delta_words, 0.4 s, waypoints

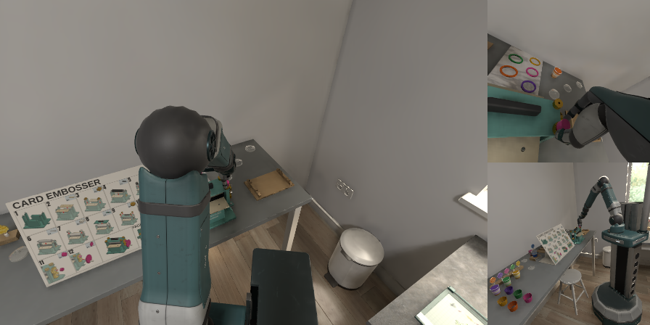R -67 618 628, 0 100 0, 10 0 99, 10, tips 16 29 125, 15 63 126, 7 45 63. Base. Head -84 40. Camera 1643, 0 64 77, 100 0 0

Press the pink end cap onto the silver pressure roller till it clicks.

R cw 1 open 7t500495500i500507500m500498508 B500500499
